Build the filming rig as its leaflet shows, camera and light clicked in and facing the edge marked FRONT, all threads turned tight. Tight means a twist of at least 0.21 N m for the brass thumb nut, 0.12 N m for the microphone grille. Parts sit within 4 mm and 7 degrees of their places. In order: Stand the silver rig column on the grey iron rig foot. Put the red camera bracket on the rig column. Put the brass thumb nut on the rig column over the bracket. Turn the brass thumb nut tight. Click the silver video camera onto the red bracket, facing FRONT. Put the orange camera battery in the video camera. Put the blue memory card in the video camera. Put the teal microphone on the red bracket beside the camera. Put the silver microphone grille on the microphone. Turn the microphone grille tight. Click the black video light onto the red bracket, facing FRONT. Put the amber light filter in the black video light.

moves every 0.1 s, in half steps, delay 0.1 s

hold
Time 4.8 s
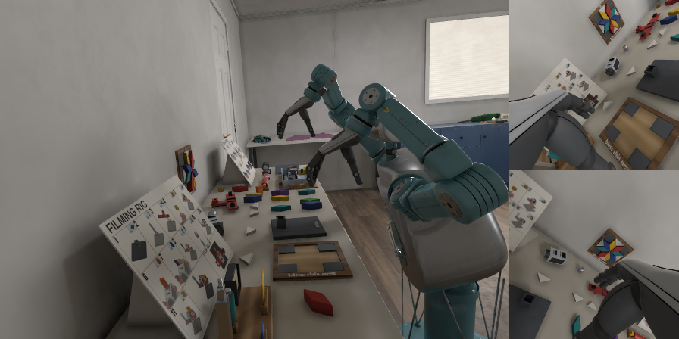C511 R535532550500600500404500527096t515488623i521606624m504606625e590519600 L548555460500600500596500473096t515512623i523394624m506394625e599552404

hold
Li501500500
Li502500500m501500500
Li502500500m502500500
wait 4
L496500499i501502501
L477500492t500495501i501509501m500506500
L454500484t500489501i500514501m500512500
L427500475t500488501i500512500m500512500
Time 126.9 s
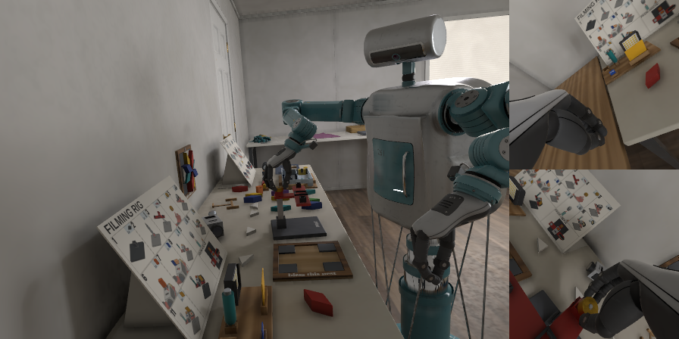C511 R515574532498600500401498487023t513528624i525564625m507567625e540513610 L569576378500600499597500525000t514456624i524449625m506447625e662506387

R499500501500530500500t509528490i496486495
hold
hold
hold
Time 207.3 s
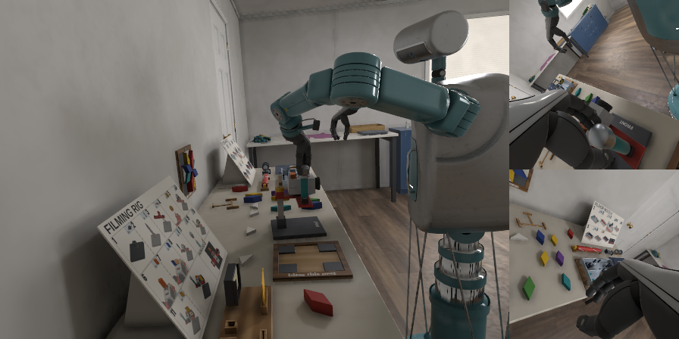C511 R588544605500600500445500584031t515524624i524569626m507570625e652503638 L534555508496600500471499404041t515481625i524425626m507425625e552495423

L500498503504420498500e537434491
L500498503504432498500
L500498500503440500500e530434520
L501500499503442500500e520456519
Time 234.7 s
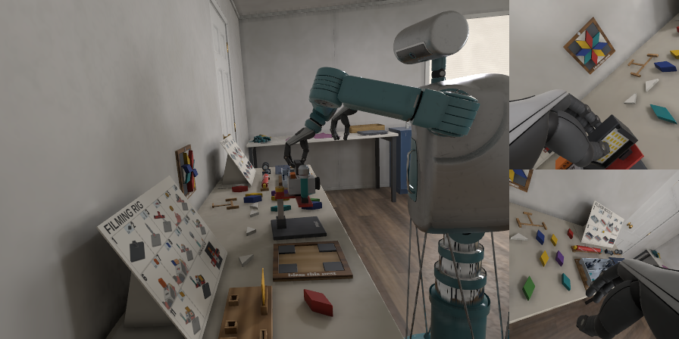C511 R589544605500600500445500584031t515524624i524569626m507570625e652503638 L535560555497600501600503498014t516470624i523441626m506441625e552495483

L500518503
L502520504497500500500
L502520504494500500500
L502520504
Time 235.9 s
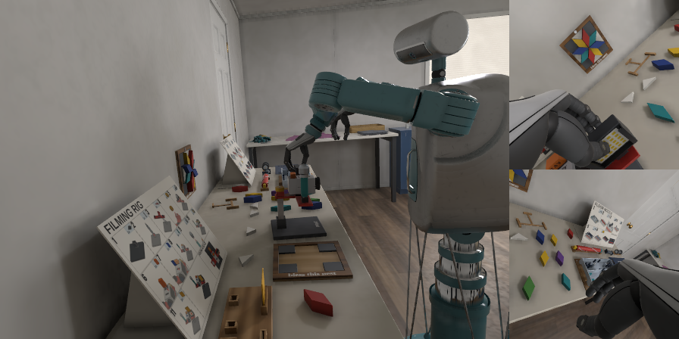C511 R589544605500600500445500584031t515524624i524569626m507570625e652503638 L535564556497600502600503497014t516470624i523441626m506441625e551498484

L503532503496500499500
L503536503496500499500
L501536501
L504538498
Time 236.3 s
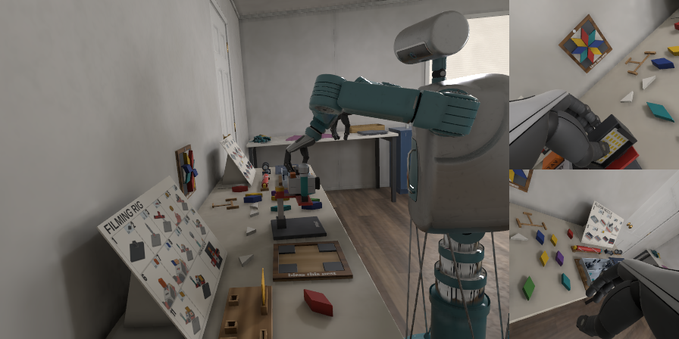C511 R589544605500600500445500584031t515524624i524569626m507570625e652503638 L534566557496600501600504497014t515470624i523441626m506441625e551500485

L503538497
L503534497
L504522498
L504512498e503498506
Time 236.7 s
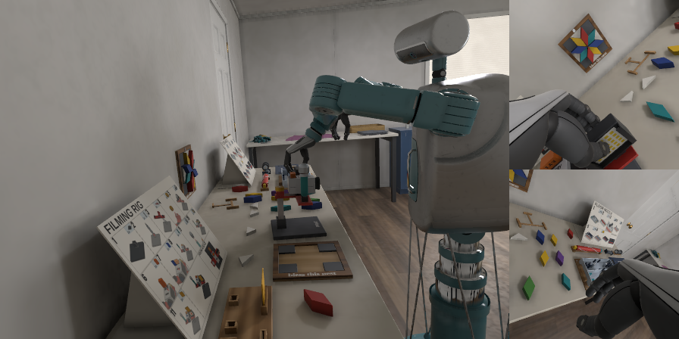C511 R589544605500600500445500584031t515524624i524569626m507570625e652503638 L534567557496600501600504497014t515471624i523442625m506442624e551501485

L503506497
L503500497
L503500497
hold
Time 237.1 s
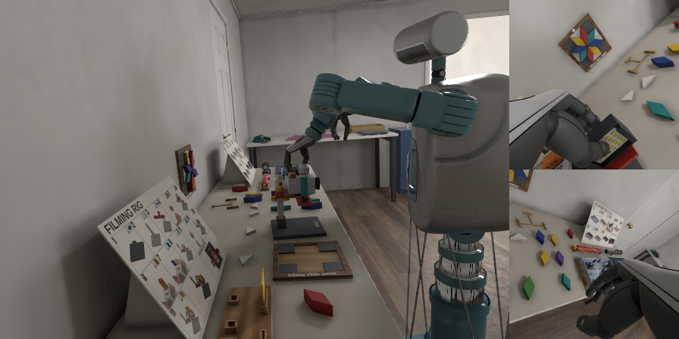C511 R588544605500600500445500584031t515524624i524569626m507570625e652503638 L534567556497600500600503497014t516471624i523441625m506441625e552499485

L503502500
hold
Lt501482494i499509496m499508496
L501502499t500494499i500503499m500503499
L499500499t500501500i500499500m500499500
Lt500501500m500499500
L500498500t500502500i499498500m500498500
L501484499t500502500i500498500m500498500
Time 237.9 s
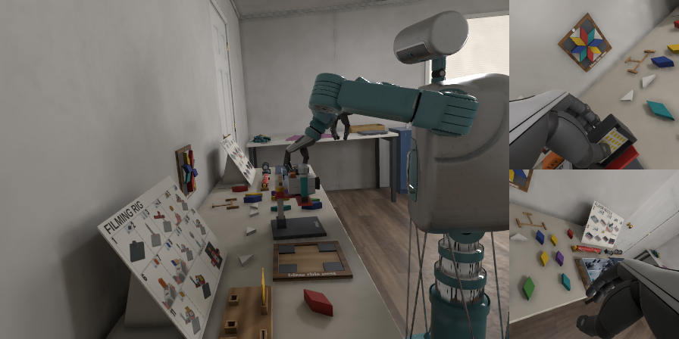C511 R589544605500600500445500584031t515524624i524569626m507570625e652503638 L534566556497600500600503497018t516473624i523439626m506439625e552499485

L501466499t500505500i500493500m500493500
L501458501t500506500i500490500m500491500
L501460501t500503500i500492500m500492500
L500476500
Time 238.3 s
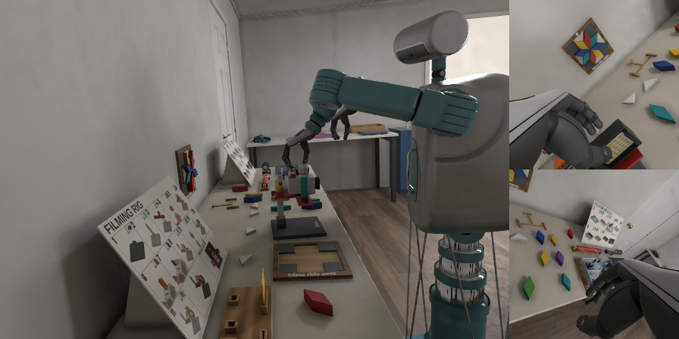C511 R589544605500600500445500584031t515524624i524569626m507570625e652503638 L535560556497600500600503497031t515478624i523431626m506432625e552496484

hold
hold
L500500500
L500496500t500497500i501504500m500502500
L498478493t500495500i501506500m500504500
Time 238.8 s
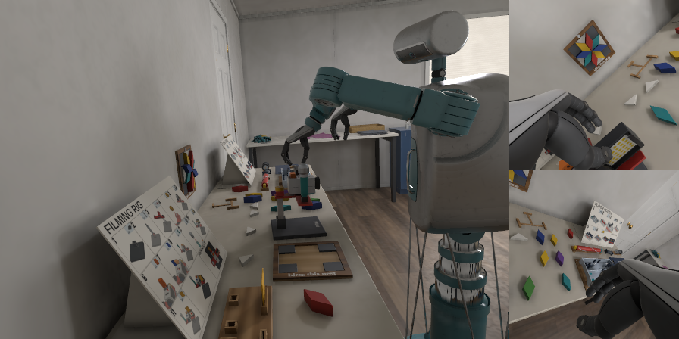C511 R588544605500600500445500584031t515524624i524569626m507570625e652503638 L535557556497600500600503497034t515478624i523429626m506429625e552495484

L494458480t500495500m500504500e501470476
L486450448t499500500i500501500m500499500
L478452418t500494499i499504499m500502499
L472458402t500499500i500501500m500502500
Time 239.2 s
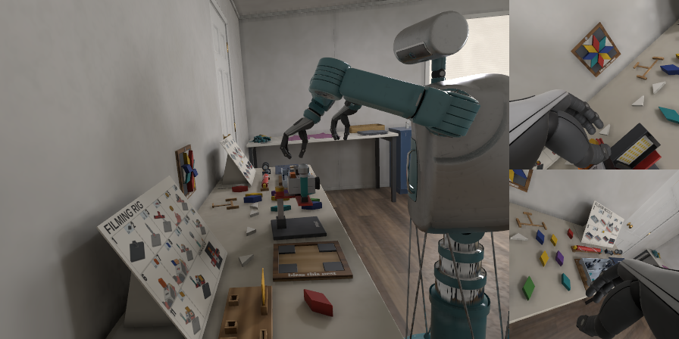C511 R589544605500600500445500584031t515524624i524569626m507570625e652503638 L533549549497600500600503497026t515474624i524434626m506432625e552490478

L471462397499500499500t500494499i499504499m500503500e489480396
L472466396t501487496i499506498m500506498e496484394
L472470396t500499500i500499500m500500501e503488392
L472476393t500505502i501496501m500499501e507500391
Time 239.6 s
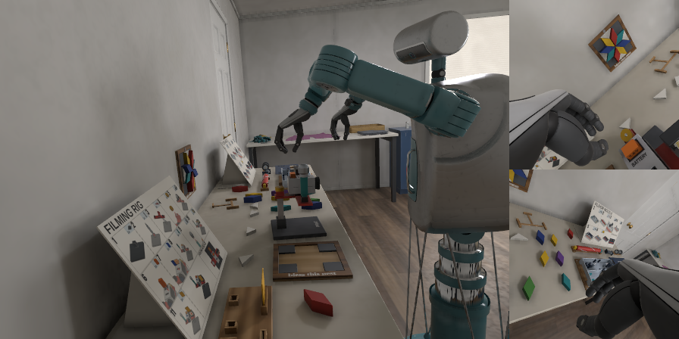C511 R589544605500600500445500584031t515524624i524569626m507570625e652503638 L527541527497600500600503497011t516464622i523440624m506437624e549486455

L471482392499500499500e513508394
L471486392e520514392
L471488392500500497500e527518396
L471492392
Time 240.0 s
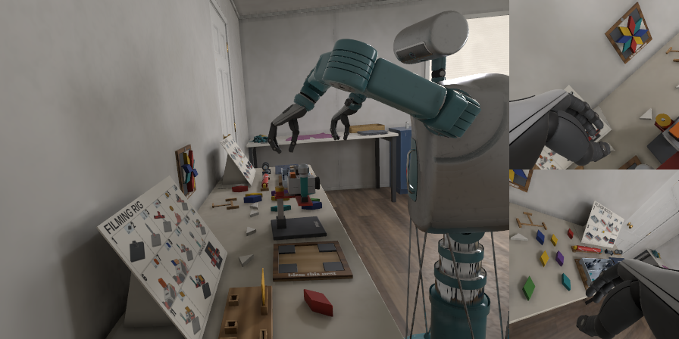C511 R588544605500600500445500584031t515524624i524569626m507570625e652503638 L520537503498600500600502497021t515471625i524435625m506435625e552487432

L471498392499500499500
L471504392
L469510393
L471520395
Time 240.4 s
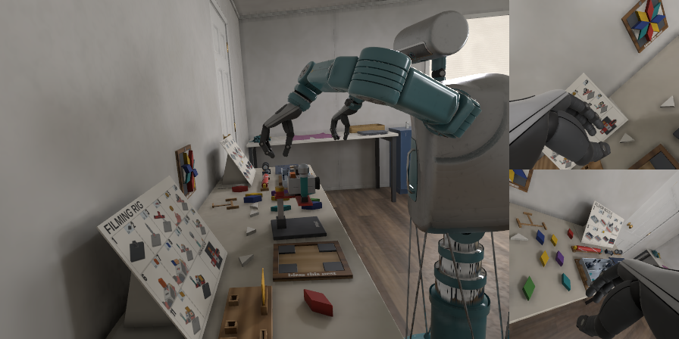C511 R588544605500600500445500584031t515524624i524569626m507570625e652503638 L514537480499600500600501497022t515471625i524435625m506435625e559494411

L471530395e549546434
L472540399499500499500e550544442
L474548403
L475560407
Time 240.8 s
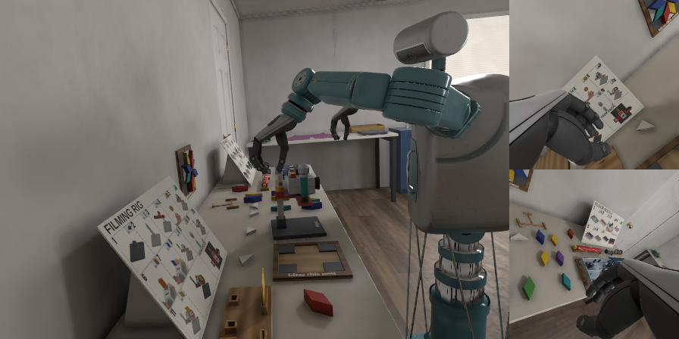C511 R589544605500600500445500584031t515524624i524569626m507570625e652503638 L507544458499600500600501496022t515471625i524435625m506435625e569505396

L475570413
L477576420
L478580424500500500500
L481582424
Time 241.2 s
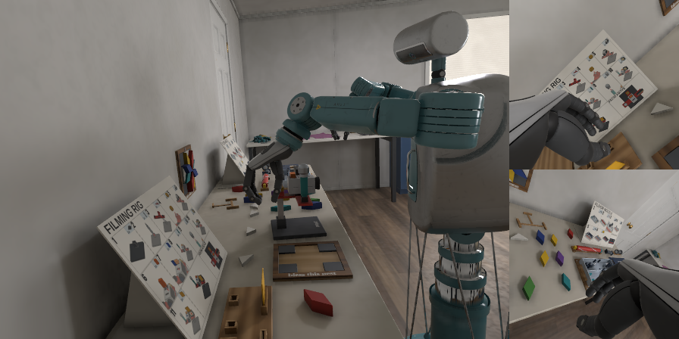C511 R589544605500600500445500584031t515524624i524569626m507570625e652503638 L502559440499600500600501496022t515471625i524435625m506435625e579515388

L481582424
L480582428500500500500
L483580437
L489572456
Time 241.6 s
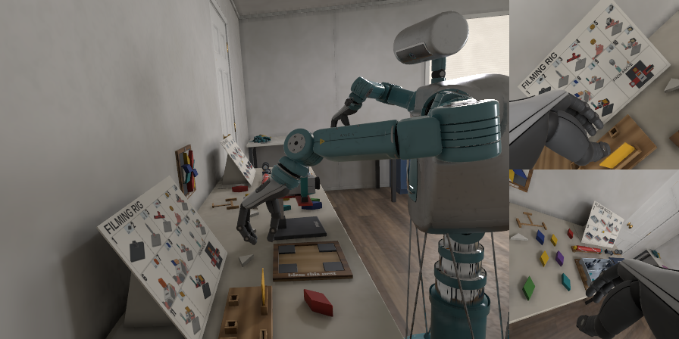C511 R589544605500600500445500584031t515524624i524569626m507570625e652503638 L498577424500600500600500496022t515471625i524435625m506435625e584519385

L495558479
L497534494
hold
L500502500
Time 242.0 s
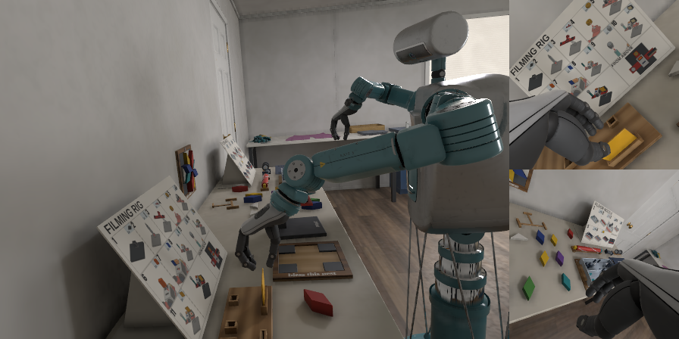C511 R588544605500600500445500584031t515524624i524569626m507570625e652503638 L497587420500600500600500496022t515471625i524435625m506435625e584520385

hold
L500502500
L500518500
L500534500
L500536500
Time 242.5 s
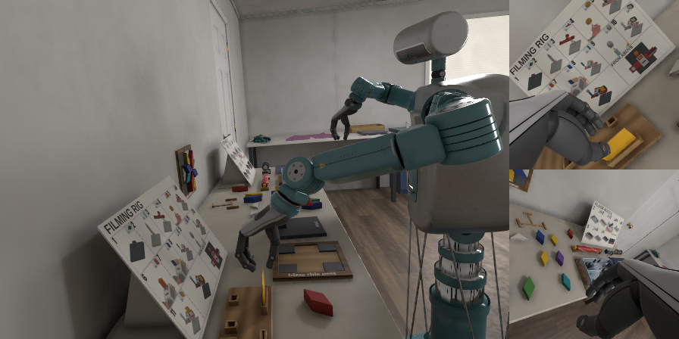C511 R589544605500600500445500584031t515524624i524569626m507570625e652503638 L497589420500600500600500496022t515471625i524435625m506435625e583520385

L501530501
L501518501
L500506500
hold
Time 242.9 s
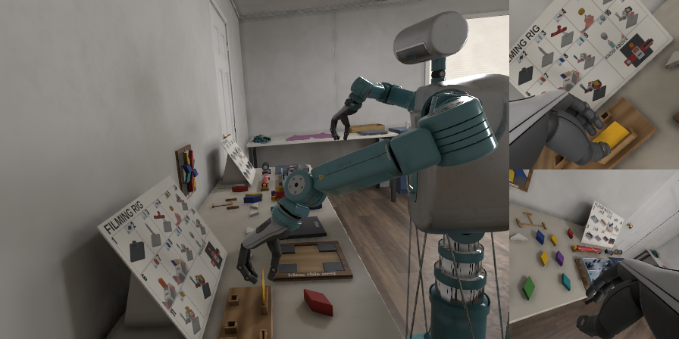C511 R588544605500600500445500584031t515524624i524569626m507570625e652503638 L497595420500600500600500496022t515471625i524435625m506435625e581520386

hold
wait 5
L500500500499500499500
hold
hold
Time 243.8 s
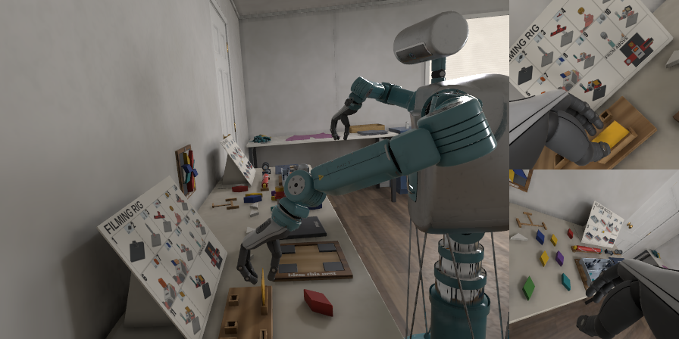C511 R589544605500600500445500584031t515524624i524569626m507570625e652503638 L497595420500600499600500496022t515471625i524435625m506435625e581520386

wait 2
Le501500501
Le501500501
Le501500501
Le501500501
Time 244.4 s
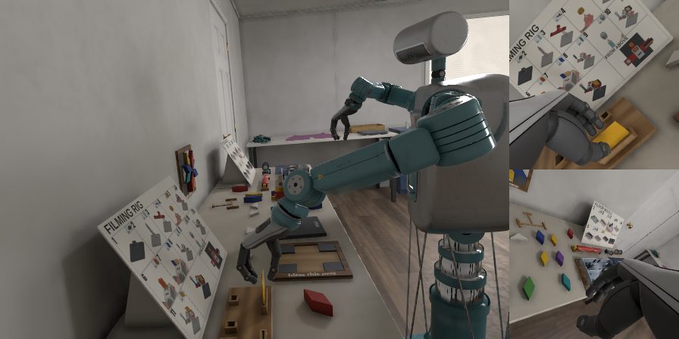C511 R588544605500600500445500584031t515524624i524569626m507570625e652503638 L497595420500600499600500496022t515471625i524435625m506435625e581520387

Le501500501
Le501500501
Le501500501
Le501502501
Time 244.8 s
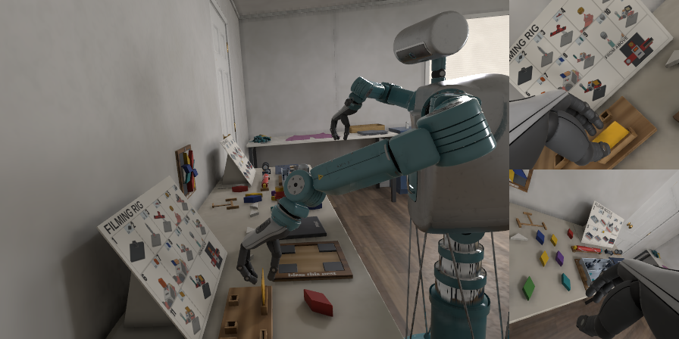C511 R588544605500600500445500584031t515524624i524569626m507570625e652503638 L497595420500600499600500496022t515471625i524435625m506435625e581520387

Le501502501
Le501500501
Le501500501
Le501500501
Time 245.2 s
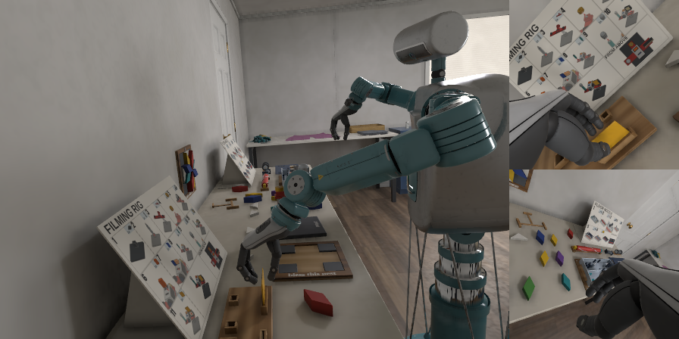C511 R588544605500600500445500584031t515524624i524569626m507570625e652503638 L497595420500600499600500496022t515471625i524435625m506435625e581520387

Le501500501
Le501500501
Le501500501
L499500501e501502501
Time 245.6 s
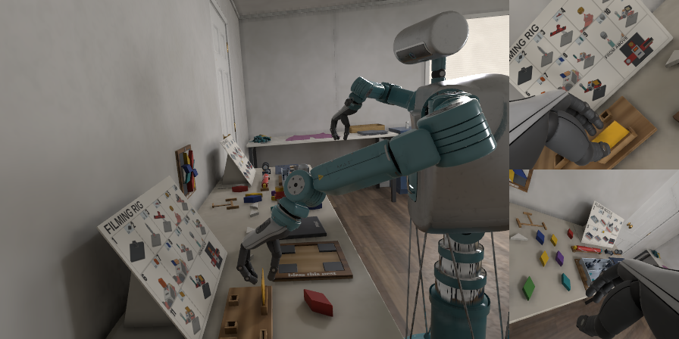C511 R588544605500600500445500584031t515524624i524569626m507570625e652503638 L497595420500600499600500496022t515471625i524435625m506435625e581520387

Le501502501
Le525576497
Le538632503
hold
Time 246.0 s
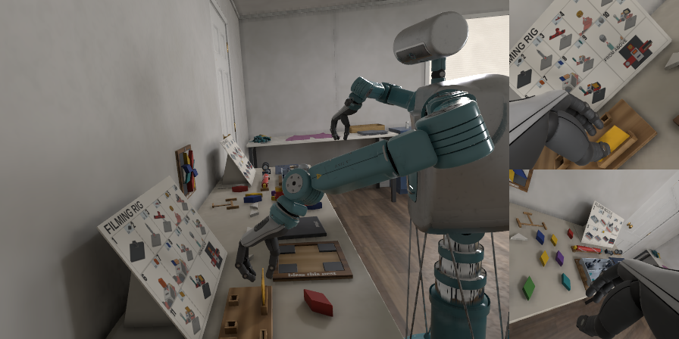C511 R589544605500600500445500584031t515524624i524569626m507570625e652503638 L496594422500600499600500493022t515471625i524435625m506435625e581521387

hold
hold
hold
Lt500497499i500501500
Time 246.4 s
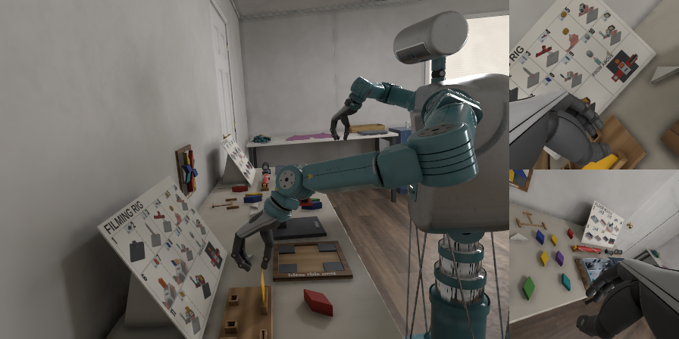C511 R588544605500600500445500584031t515524624i524569626m507570625e652503638 L494594431499600499599501487022t515472625i524435625m506435625e578529390

Lt500492499i500505500m500505500
L516500440t500493500
Li500505500m500505500
Lt500496500i500505500m500505500
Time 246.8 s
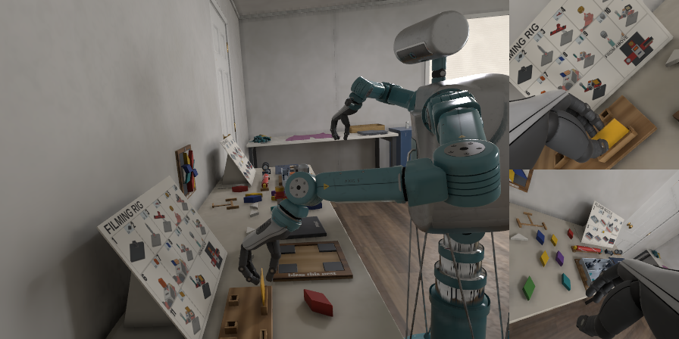C511 R589544605500600500445500584031t515524624i524569626m507570625e652503638 L497595419500600500600500496012t515466624i524439625m506439625e586537387

Lt500495500i500505500m500505500
Lt500495500i500506500m500505500
Lt500495500i500506500m500505500
Lt499496500i500505500m500505500
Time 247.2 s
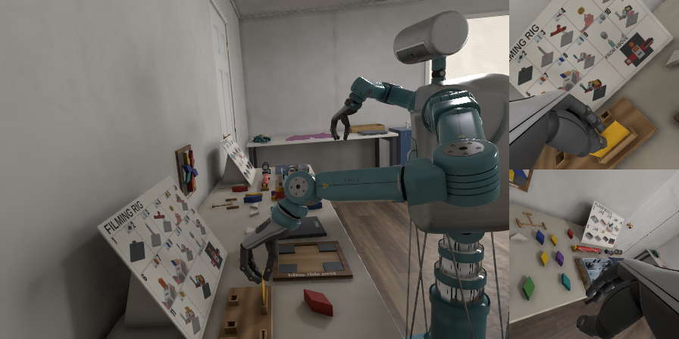C511 R589544605500600500445500584031t515524624i524569626m507570625e652503638 L497595419500600499600500496001t516461625i524445626m506445625e586537387

Lt500496499i499502499m500501499e497484497
Lt501491497i498503498m500502498e489458495
Lt501486494i498505497m500503497e486444495
Lt501487495m500505497e484452499
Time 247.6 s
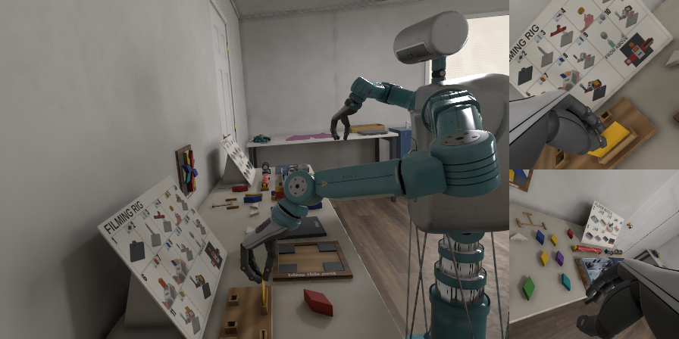C511 R589544605500600500445500584031t515524624i524569626m507570625e652503638 L497595420500600499600500496000t515459625i524446626m506445625e585533386

Lt501489496i499507498e489462500
L500500500m499505498
Le496482502
hold
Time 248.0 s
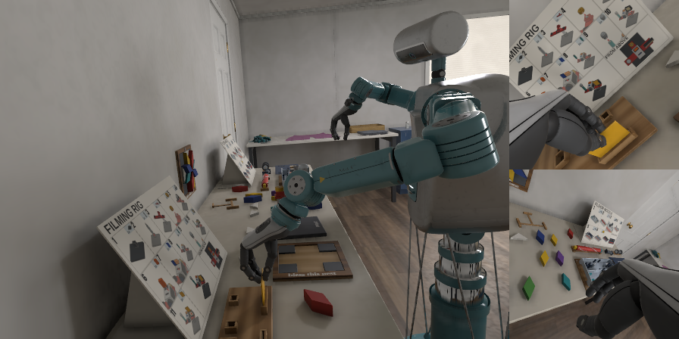C511 R589544605500600500445500584031t515524624i524569626m507570625e652503638 L497595420500600499600500496000t515459624i524446626m507446625e583525386

hold
hold
Le499490499
hold
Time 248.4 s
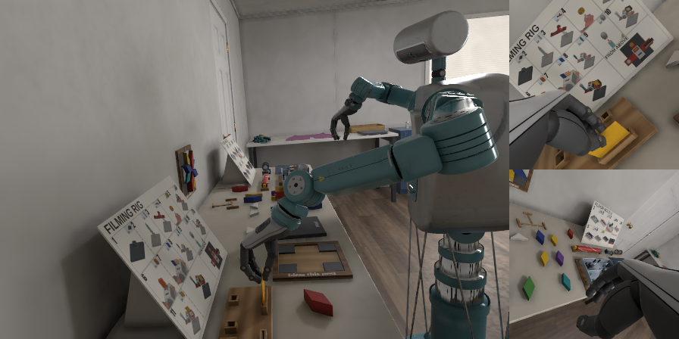C511 R588544605500600500445500584031t515524624i524569626m507570625e652503638 L497595420500600499600500496000t515459624i525446626m506446625e582523386

L500500500
hold
hold
hold
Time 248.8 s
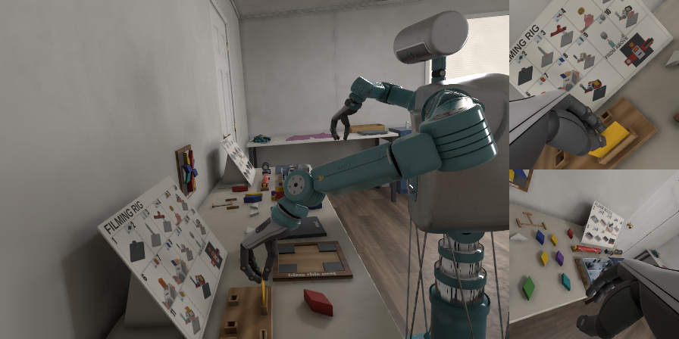C511 R588544605500600500445500584031t515524624i524569626m507570625e652503638 L497595420500600500600500496000t515459624i525446626m506446625e582522386

Le499496499
hold
hold
Le499498499
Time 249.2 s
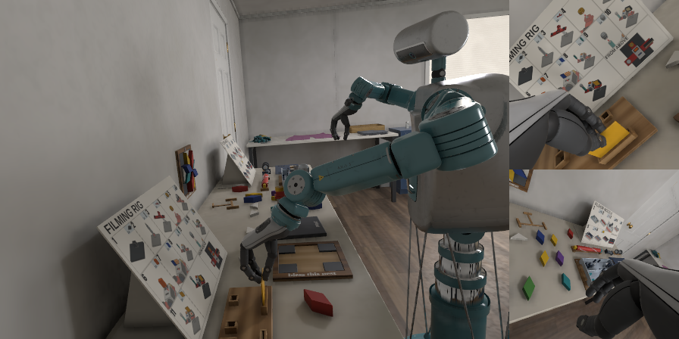C511 R588544605500600500445500584031t515524624i524569626m507570625e652503638 L497595420500600500600500496000t515459624i525446626m506446625e582522386

hold
Le499498499
hold
L500494500
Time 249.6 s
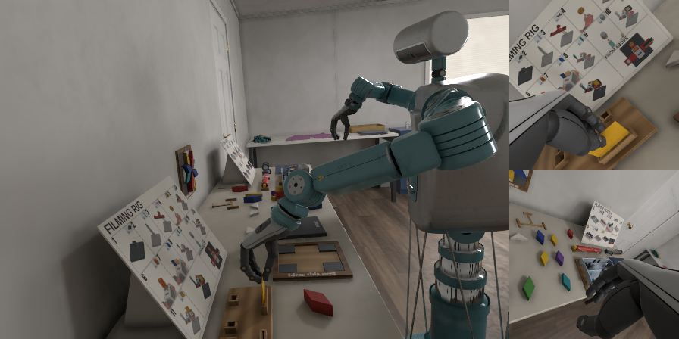C511 R588544605500600500445500584031t515524624i524569626m507570625e652503638 L497595420500600500600500496000t515459624i525446626m506446625e582522386

L500484500
L500472500
L500464500
L500454503
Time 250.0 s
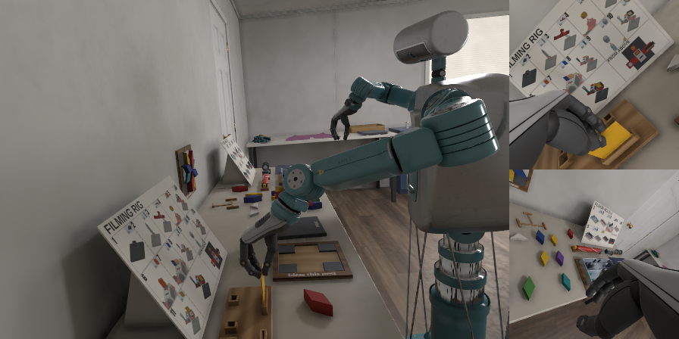C511 R588544605500600500445500584031t515524624i524569626m507570625e652503638 L497591420500600500600500496000t515459624i525446626m506446625e582520386

L503440511e510486496
L508426527e508488497
L514418546e503492500
L518414562e493500504
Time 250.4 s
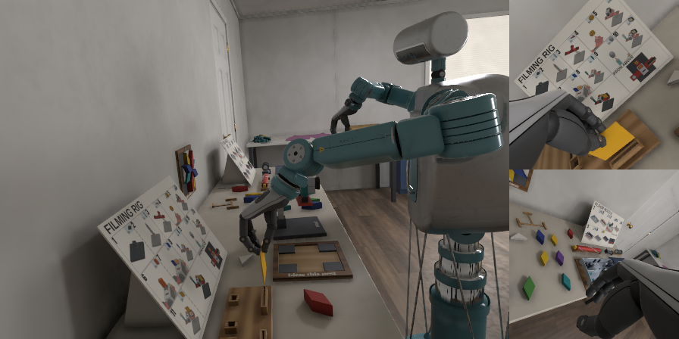C511 R589544605500600500445500584031t515524624i524569626m507570625e652503638 L498577424500600499600500496000t515459624i525447626m506446625e584518385

L520414569e485504507
L519416570500500500500e475506512
L519414570t502488496i498507497
L519416570
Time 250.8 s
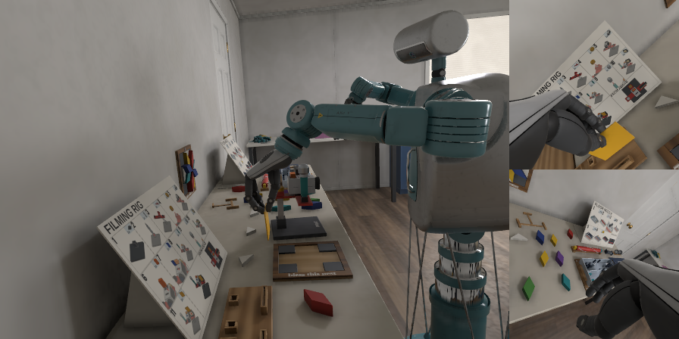C511 R588543605500600500445500584031t515524624i524569626m507570625e652502638 L502559438500600499600500496000t515459624i525447626m506446625e581518387

L517418572500500500500e447500532
L513420576e446466537
L511418585
L505418596499498501500
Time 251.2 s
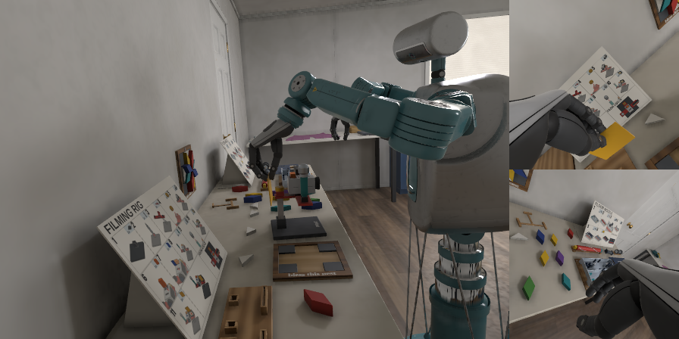C511 R588544605500600500445500584031t515524624i524569626m507570625e652503638 L506543453500600499600500496000t515459624i524447625m506446625e571518393

L497440602
L485462602
L478480604e452440576
L481490607500500503500e464432576
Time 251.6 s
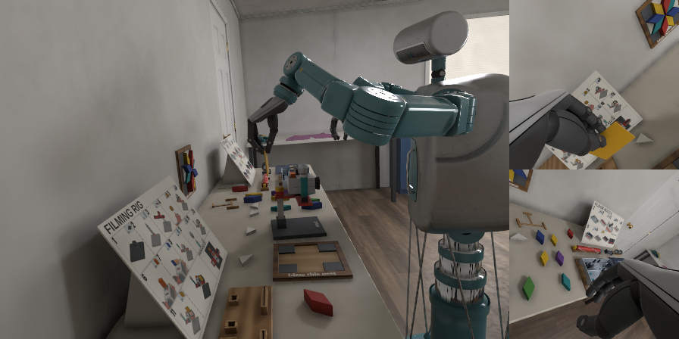C511 R588544605500600500445500584031t515524624i524569626m507570625e652503638 L504531475500600499600500497000t515459624i524447625m506446625e556512409

L497494608e465458577
L519502604e467482581
L543502597e475486573
L564498589e482484568
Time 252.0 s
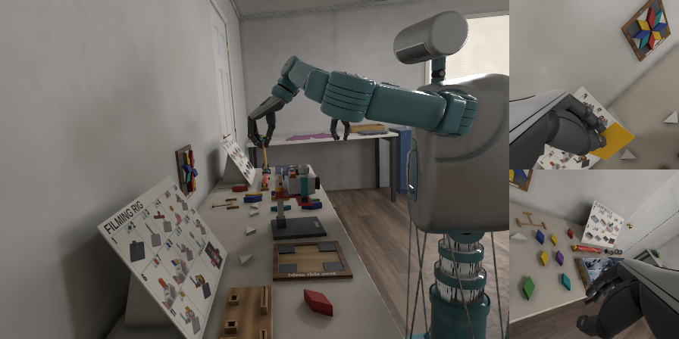C511 R588544605500600500445500584031t515524624i524569626m507570625e652503638 L505531495499600498600501497000t515459624i524447625m506446625e548502426

L577500582500500503500e486484570
L575504580e493472571
L567510586e499462582
L557510593500498500500e506456589
